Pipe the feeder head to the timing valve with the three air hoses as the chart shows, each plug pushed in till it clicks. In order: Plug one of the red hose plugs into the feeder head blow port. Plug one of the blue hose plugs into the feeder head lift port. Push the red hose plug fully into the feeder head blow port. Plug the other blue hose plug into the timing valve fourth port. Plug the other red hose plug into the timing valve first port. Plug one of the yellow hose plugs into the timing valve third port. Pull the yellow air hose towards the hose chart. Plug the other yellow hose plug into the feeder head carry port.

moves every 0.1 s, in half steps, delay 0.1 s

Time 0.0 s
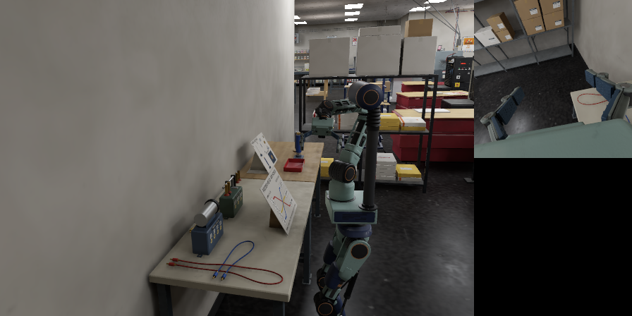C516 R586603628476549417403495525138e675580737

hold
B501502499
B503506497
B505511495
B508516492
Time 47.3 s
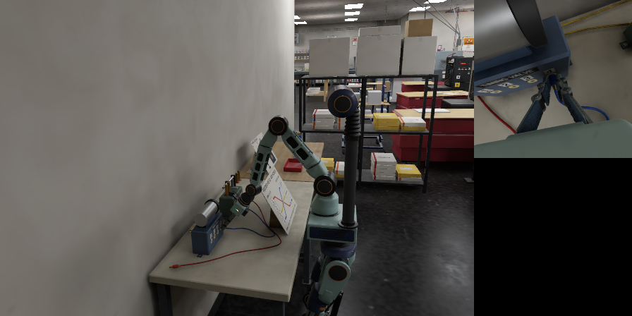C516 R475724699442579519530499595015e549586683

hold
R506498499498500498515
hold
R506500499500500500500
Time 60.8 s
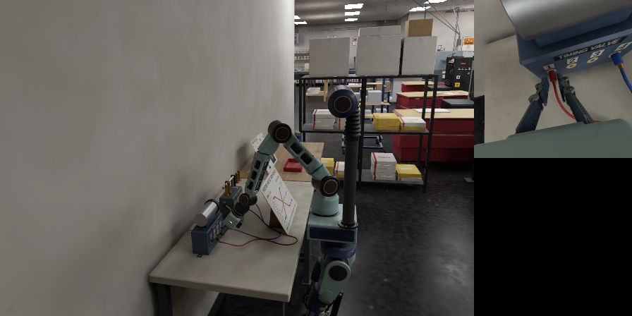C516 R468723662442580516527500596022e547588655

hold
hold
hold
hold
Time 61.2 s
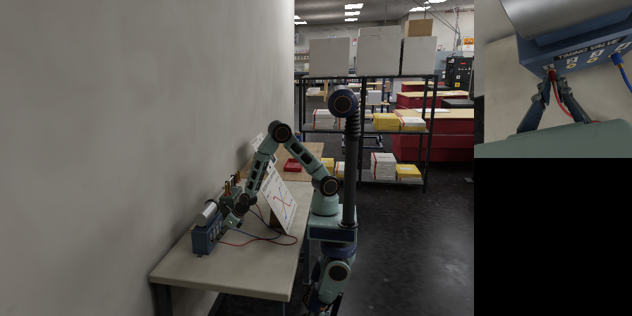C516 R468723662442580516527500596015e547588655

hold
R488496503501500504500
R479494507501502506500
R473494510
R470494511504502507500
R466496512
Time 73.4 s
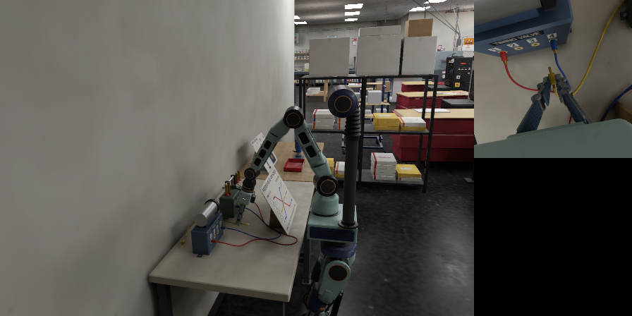C516 R494713687470595507522500598015e565575669

R433548494499506506500
R439534509499502504500
R465516510
hold
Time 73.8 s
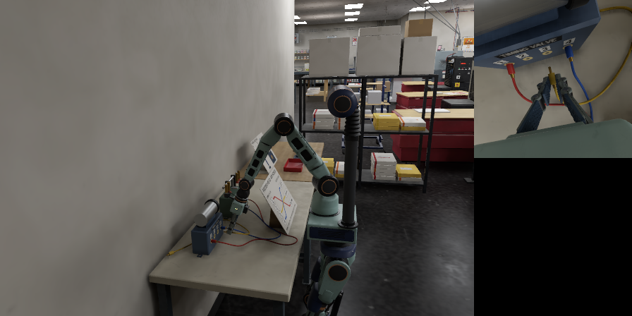C516 R482723684466594510527500596015e552583665

hold
hold
hold
R489500506500502498500
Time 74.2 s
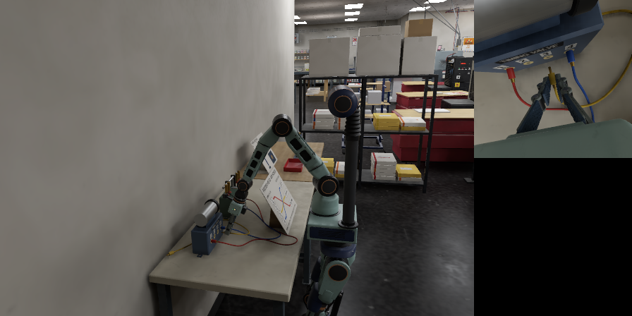C516 R480723684466593509527500596015e551583666

R478500511499502496500
R472500510
R473500508
R475498506500502502500
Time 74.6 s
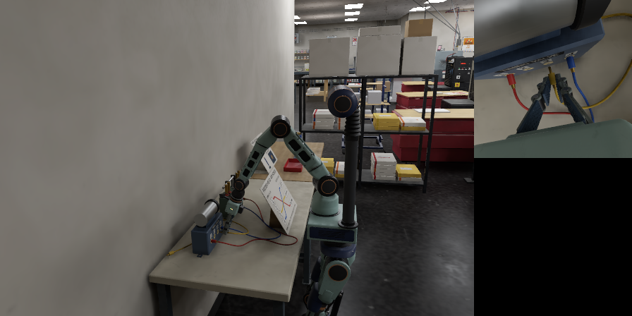C516 R477723686468594509528500596015e548585666

R479498507501502504500
R475496507501500506500
R469496509502500508500
R471496508
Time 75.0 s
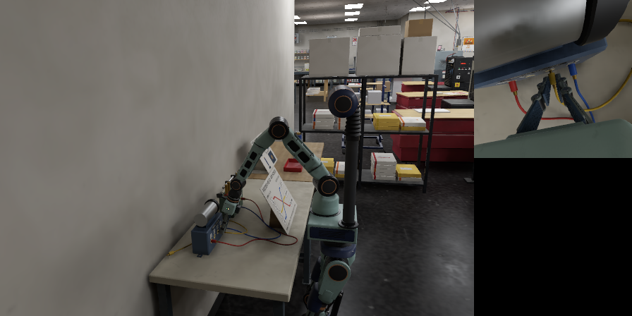C516 R473723687467594509528500596015e546587667

R469496509502500508500
R465496510502500510500
R465498510
R469496509502502510500
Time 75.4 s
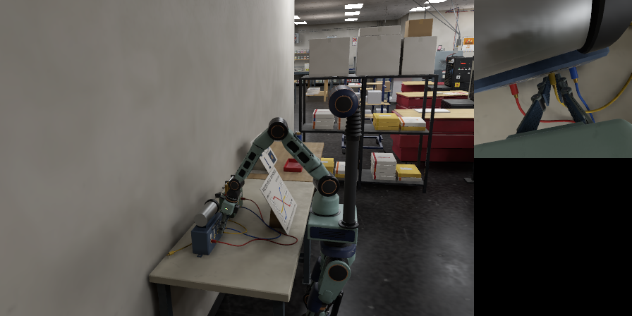C516 R471724687467594509528500596015e545587667

hold
hold
R489498504501500504500
R502498500500500498500
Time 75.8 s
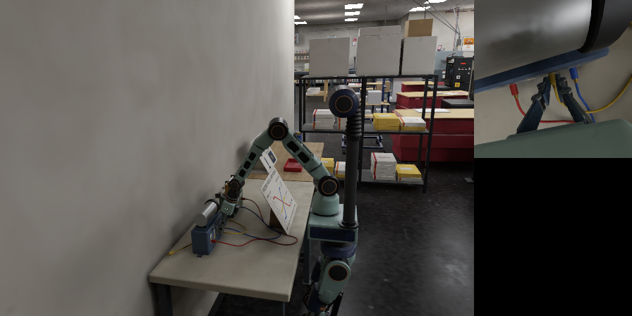C516 R471724687467594509528500596015e545588667

R506498499
R506500499
R506500499500500498500
hold
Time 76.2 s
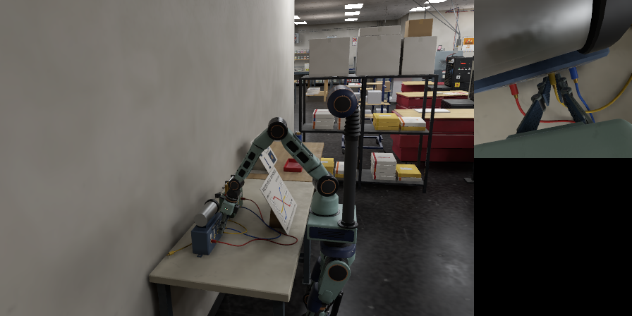C516 R471724687467594509528500596015e546587667

hold
R506500499500500500515
hold
hold
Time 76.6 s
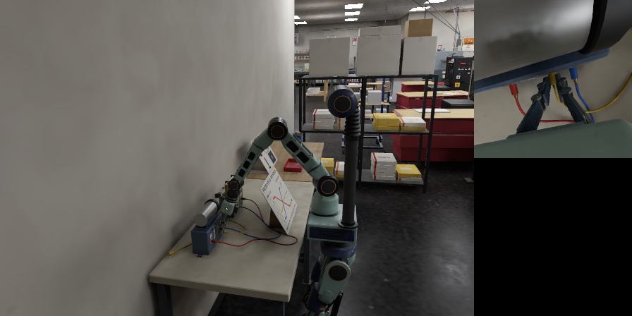C516 R472724687468594509528500596018e546587667

hold
R502496500
R510476500500498498500
R519452504500492498500
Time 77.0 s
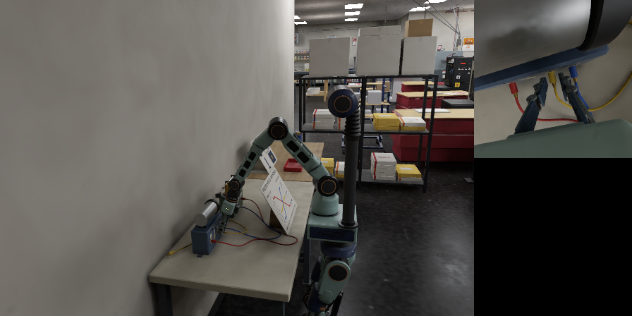C516 R472723687468594509528500596030e546587667

R526438517500482498500
R531434530499470496500
R525444540499464496500
R517458541499462496500e536484543
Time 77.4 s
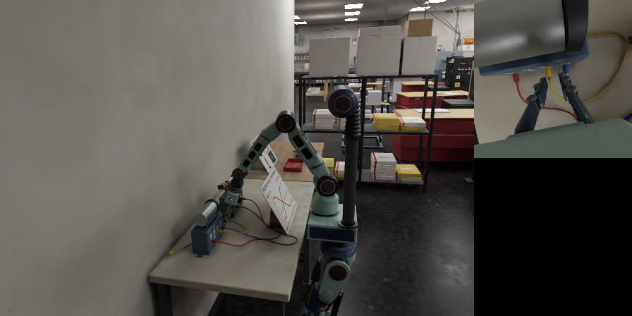C516 R477711690468595505514500599030e557579673

R511468541499462496500e523494538
R507472540499462496500e515498540
R501476543501462496500e507502540
R494478540501464496500
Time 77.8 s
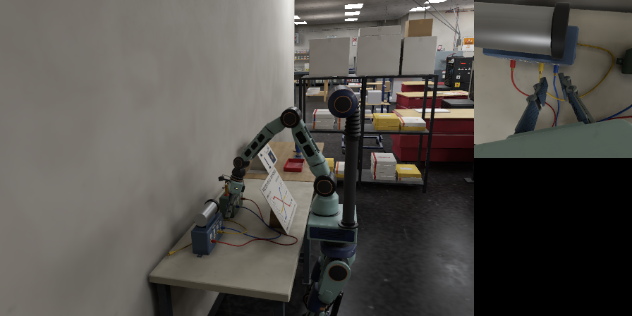C516 R481702699471596496485500599030e564577682

R490484539501462496500
R488488539500462498500
R484490538500464498500
R477494538501462496500
